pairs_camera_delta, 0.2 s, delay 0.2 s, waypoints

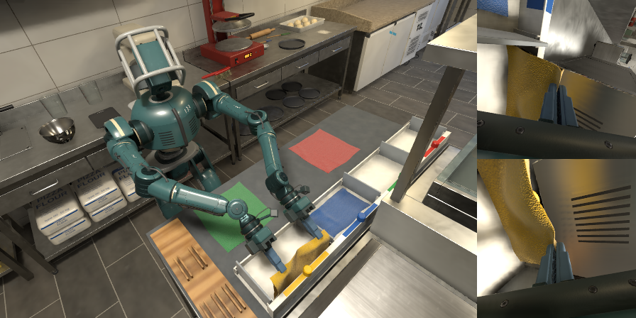R 122 314 763, 60 77 -20, 24 -41 -88, 2. L 249 240 835, 58 79 -21, 25 -41 -88, 2. Base. Camera 876, -9 -75 -65

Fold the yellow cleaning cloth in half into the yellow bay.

R: position x=-10 y=+4 z=+22 rotation rx=+5.7 ry=-3.4 rz=+3.1 grip=+2 | L: position x=-11 y=+3 z=+22 rotation rx=+5.7 ry=-3.5 rz=+2.9 grip=+2 | base forward=+0 left=+0 turn_left=+0.0
